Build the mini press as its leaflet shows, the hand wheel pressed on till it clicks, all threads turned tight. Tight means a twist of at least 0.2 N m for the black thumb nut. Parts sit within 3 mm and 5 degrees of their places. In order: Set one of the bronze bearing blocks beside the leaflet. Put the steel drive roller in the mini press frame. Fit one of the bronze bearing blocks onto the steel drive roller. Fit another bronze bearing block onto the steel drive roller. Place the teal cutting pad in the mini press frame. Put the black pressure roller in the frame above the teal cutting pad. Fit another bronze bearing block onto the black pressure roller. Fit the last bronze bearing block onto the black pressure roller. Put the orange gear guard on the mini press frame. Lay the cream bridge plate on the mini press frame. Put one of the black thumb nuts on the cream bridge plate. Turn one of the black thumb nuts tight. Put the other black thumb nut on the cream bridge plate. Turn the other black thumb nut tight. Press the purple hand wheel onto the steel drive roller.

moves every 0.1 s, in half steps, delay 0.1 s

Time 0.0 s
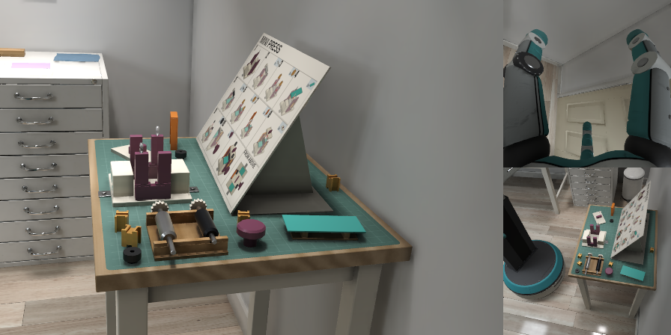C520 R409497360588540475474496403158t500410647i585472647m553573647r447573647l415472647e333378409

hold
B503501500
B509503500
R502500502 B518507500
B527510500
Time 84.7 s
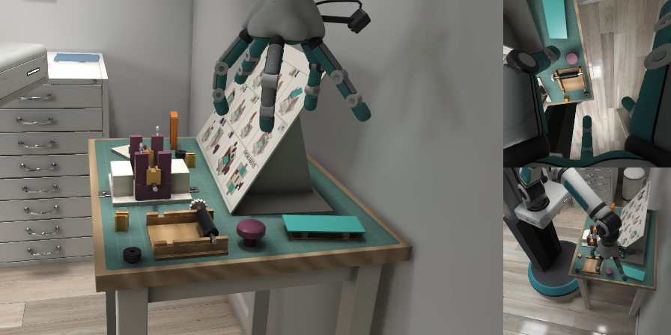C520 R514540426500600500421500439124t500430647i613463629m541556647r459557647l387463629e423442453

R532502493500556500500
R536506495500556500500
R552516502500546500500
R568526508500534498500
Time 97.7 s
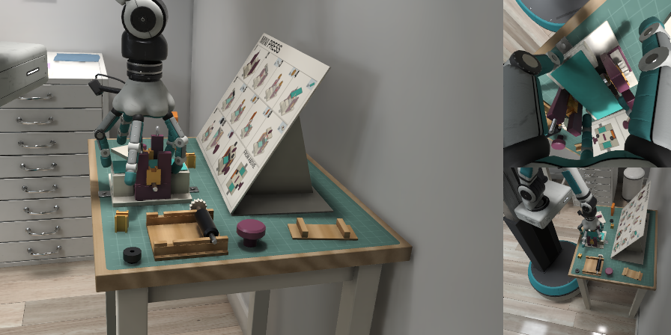C520 R457582481498600501595501531111t500436647i598468640m537551647r462551646l402468641e405431472

R498434498500506498500t500510500m494492500r506492500l487496489
R500426496500516498500t500510500m493491500r507491500
R504432490500534494500t500510500m493490500r507490500
R511446482502552486500t500510500m493490500r507490500
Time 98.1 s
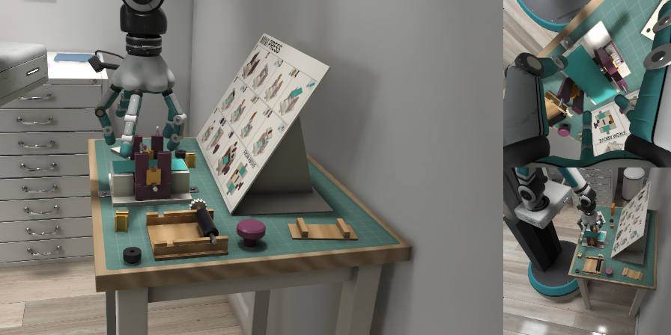C520 R458568480501600501598499522090t500447647i612464630m531542647r469543647l388464629e391427470

R515458477505562480500t500511500m493490500r507490500
R517468473507566478500t500511500m493490500r507490500
R519476469509566476500t500512500m493491500r507490500
R521480467511564476500t500511500m493491500r507490500
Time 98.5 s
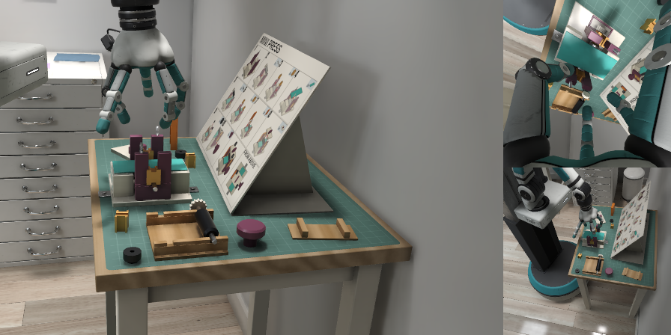C520 R462560476516599502596485475062t500460647i612464629m523531647r477531647l387464629e379426468

R523484465513564478500t500506500m496496500r503495500
R525488465515566483500t500506500m496496500r503496500
R527492463516566487500t500504499m498498499r502497499l501500501
R527494463516564493500t500507497i496501503m497495498r504495498l504501504
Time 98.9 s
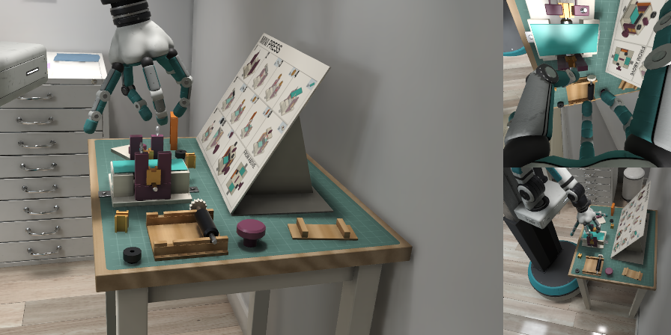C520 R468556468531595500569478431044t500470647i612464629m517525647r482524647l387464629e376425468

R527498463518564497500t500502499i500500499m500499499r501499499l500499500
R527500463518564499500i501500499m500499500l499500499
R529504463518564499500t500498501i503499498r499501501
R527508463518564499500t500499501
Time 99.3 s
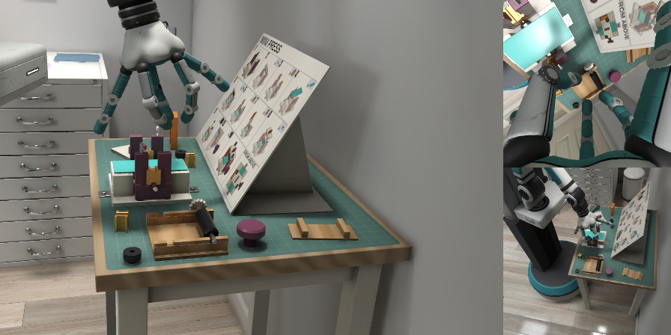C520 R474556461532595498528488405039t500473646i612464629m516522646r484522646l388463630e383426467

R527510463518564499500m500500501l498499498
R527512463518564503500l497499497
R527516465518564509500
R527520465517564515500l499500499
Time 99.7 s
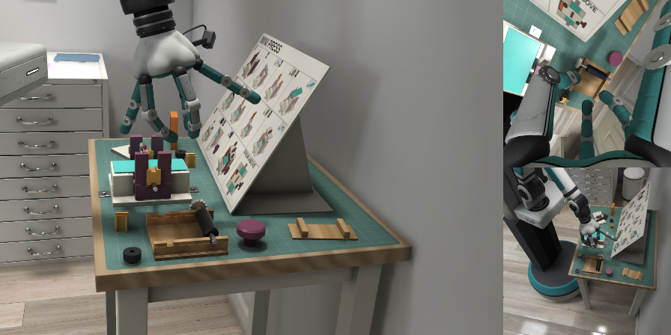C520 R480559453529596496480502402040t500472647i613463629m517523647r483522647l388464630e393427465

R527526467517564519500l498500498
R525530467515562519500l498499498
R523536471511562520500
R521544473509562520500
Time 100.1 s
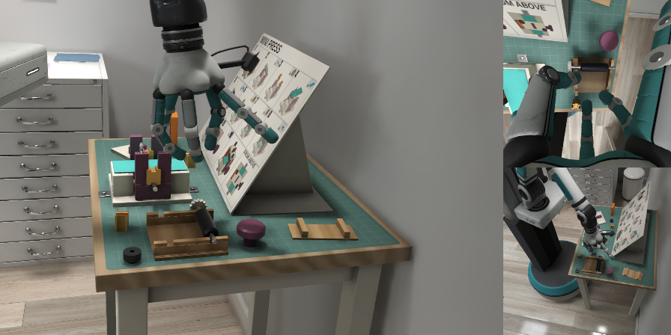C520 R486565446514599498436507423040t500472647i613463629m517523647r483522647l388464630e409433461

R517554479507560516500l499500499
R511558482506554512500
R506554490504538508500
R502544496502522502500
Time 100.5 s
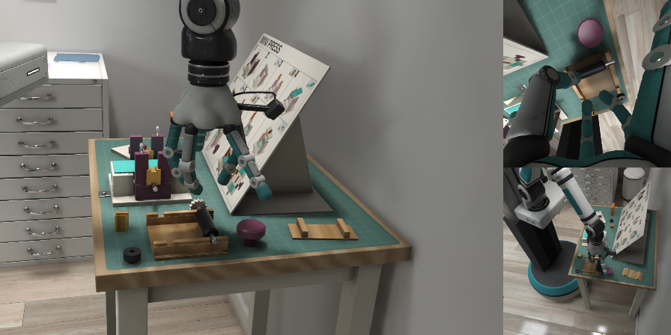C520 R490577442500600500410500457040t500472647i613463629m517523647r483522647l387463629e423441457

R498524498
hold
hold
R498498500
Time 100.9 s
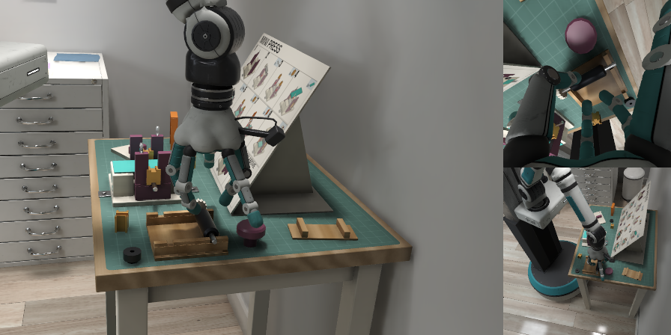C520 R490582442500600501407500462040t500472647i613463629m517523647r483522647l387463629e425442456

hold
hold
R498498500
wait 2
R498514500
R498528500
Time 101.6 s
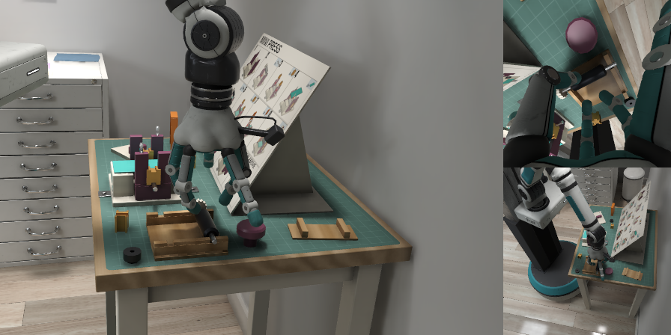C520 R490583442500600500407500462040t500472647i613463629m517523647r483522647l387463629e425443456

R498534500
R498532500498500500500
R498528498
R498520498500500500500
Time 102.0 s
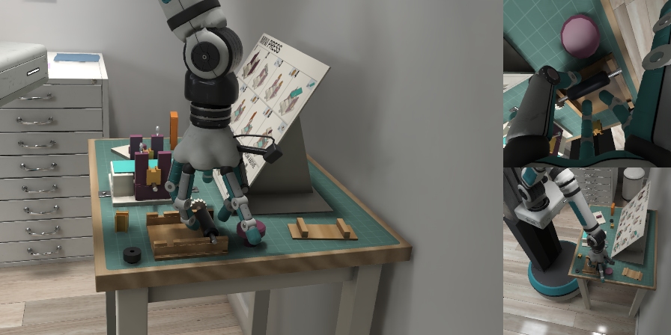C520 R490591442500600500407500462040t500472647i613463629m517523647r483522647l387463629e430446455

R498510500
R498502500
hold
hold
Rt500502500m498498500r501499500
